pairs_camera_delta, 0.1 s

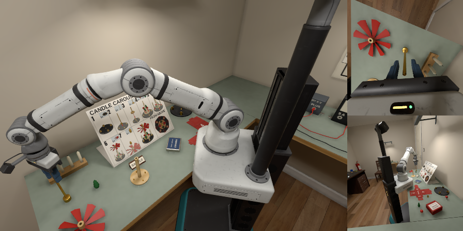R -446 228 675, 1 82 57, -93 -21 32, 34. Base. Camera 725, -1 -82 -58

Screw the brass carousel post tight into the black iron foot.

position x=+0 y=+0 z=+0 grip=-34 | base forward=+0 left=+0 turn_left=+0.0
